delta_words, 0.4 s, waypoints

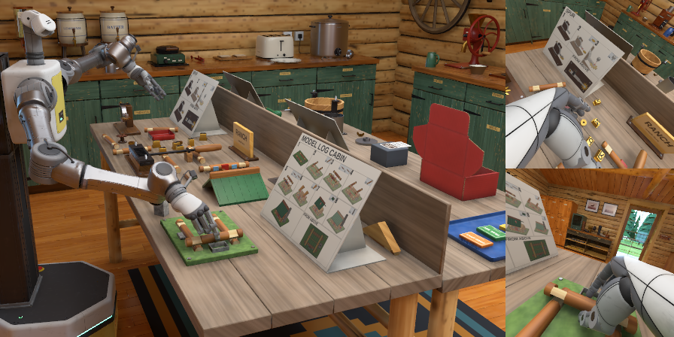R -109 687 1442, 49 87 -8, 41 -31 -86, 15, tips 15 29 134, 17 71 136, 7 49 67, -11 47 60. L -420 467 2450, 65 62 -44, -18 -43 -88, 104, tips 9 10 133, 25 -112 135, 6 -113 135, -11 -113 131. Base. Camera 729, 0 32 95, 100 0 0

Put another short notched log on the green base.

R left 5 up 34 away 11 tipaway 0 open 5t499495500i500506500m499499510r500497510 L right 0 tipaway 0
